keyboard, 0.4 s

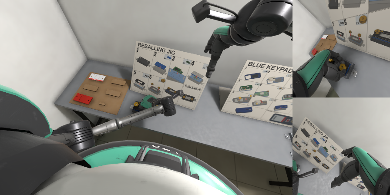R 202 274 310, 0 100 0, 25 0 97, 96, tips 15 -12 123, 21 106 124, 4 106 125, -13 107 122, -28 104 102. L 25 611 314, -2 100 1, 65 2 -76, 16, tips 15 -33 123, 24 -65 125, 6 -63 124, -10 -40 63, -21 -39 57. Base. Camera 665, 0 85 53, 100 0 0

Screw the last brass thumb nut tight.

L> a1 f1 w1 e29 x16 thumb 1 -1 0 index 0 2 0 middle 0 2 0 ring 0 0 -4 little 0 0 -2
